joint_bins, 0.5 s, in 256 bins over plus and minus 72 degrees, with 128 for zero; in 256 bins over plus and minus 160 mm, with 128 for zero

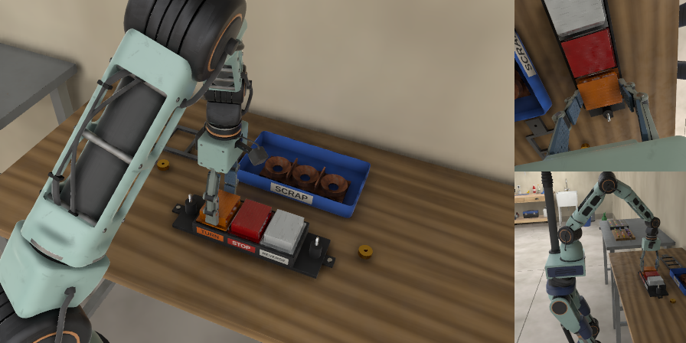R joints 29 36 33 109 -26 46 -71, 482 -18 929, -5 1 -100, -100 0 5, 73. Torso joints 397. Base. Camera -139 -317 1660, 69 25 -68, 38 -93 4

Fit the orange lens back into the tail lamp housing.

129 125 127 135 126 119 130 114 128 128 128 128
